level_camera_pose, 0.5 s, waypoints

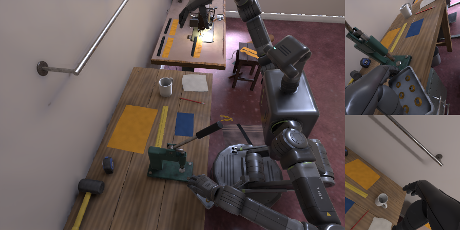R 88 470 886, 0 100 0, -99 0 16, 96, tips 15 -12 123, 21 106 124, 4 106 125, -13 107 122, -28 104 102. L 117 871 282, 0 100 0, 63 0 -78, 96, tips 15 19 120, 21 -112 121, 4 -111 123, -12 -111 120, -28 -104 103. Camera 932, -2 78 62, 100 2 0
R522618472500600500401500516096t500500500i500500500m500500500r500500500l500500500 L529718320500600500563500422096t500500500i500500500m500500500r500500500l500500500

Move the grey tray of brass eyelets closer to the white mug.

L536718349500600500549500413096t497482504i499518505m500511502r500508502
